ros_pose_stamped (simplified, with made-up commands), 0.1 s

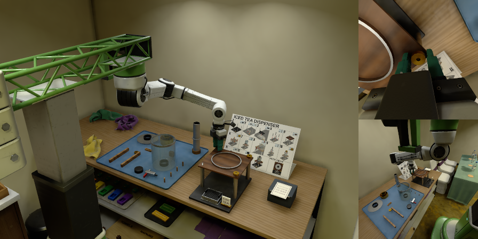R 761 -243 170, 0 0 -100, 56 83 0, 36. Base. Camera -685 -869 1073, 77 47 -42, 51 -86 -2
pose: {position: {x: 0.7614, y: -0.2435, z: 0.1700}, orientation: {x: -0.293, y: -0.956, z: 0.000, w: 0.000}}
gripper: {position: 0.0361}
base: {forward: 0.0000, left: 0.0000, turn_left: 0.000}

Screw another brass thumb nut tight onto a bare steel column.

pose: {position: {x: 0.7617, y: -0.2435, z: 0.1696}, orientation: {x: -0.058, y: -0.998, z: 0.000, w: 0.000}}
